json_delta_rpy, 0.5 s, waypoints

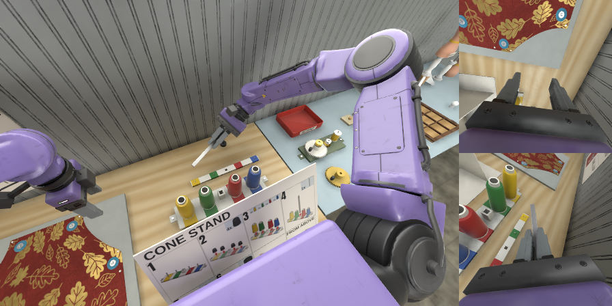R 513 -154 127, -12 78 -62, 78 46 42, 11. L 430 208 172, 0 0 -100, 100 0 0, 59. Base. Head -25 54. Camera 117 -31 635, 53 -25 -81, -42 -91 0

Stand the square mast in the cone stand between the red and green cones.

{"right": {"position": {"x": -14.4, "y": 4.3, "z": 15.6}, "rotation": {"roll": -5.0, "pitch": -16.1, "yaw": 18.4}, "grip": 0.00}, "left": {"position": {"x": 0.2, "y": 0.0, "z": 0.1}}}
